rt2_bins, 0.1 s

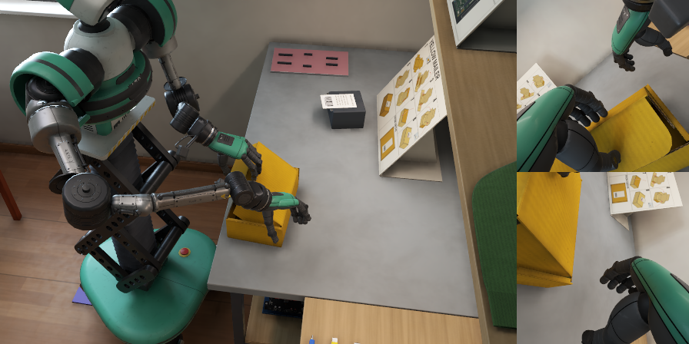R 586 -126 925, 35 -12 -93, 35 94 1, 70, tips 15 4 124, 21 90 126, 4 89 125, -12 90 121, -28 91 108. L 422 -27 963, 26 5 -97, -95 -15 -26, 50, tips 15 -14 124, 21 -79 126, 4 -80 125, -12 -80 121, -27 -82 109. Base. Camera 868 -988 2000, -28 66 -70, 93 38 -1

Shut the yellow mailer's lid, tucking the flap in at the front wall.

0 129 139 123 129 132 145 68 128 128 128 128 128 128 128 128 128 128 128 128 128 128 128 128 128 128 128 128 128 123 128 128 128 128 128 128 128 128 128 128 128 128 128 128 128 128 128 128
